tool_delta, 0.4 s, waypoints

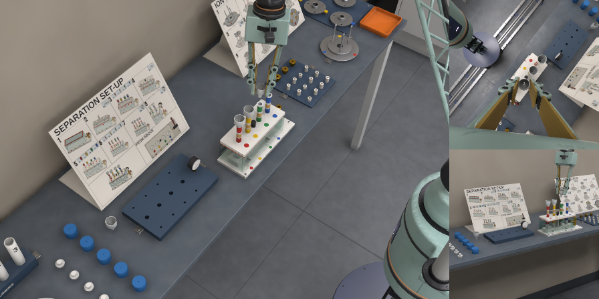R 122 1227 1220, -4 97 -22, -99 -1 13, 29. Camera 1492, 1 78 62, 100 -1 0

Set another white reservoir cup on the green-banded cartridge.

R488497526501498500498
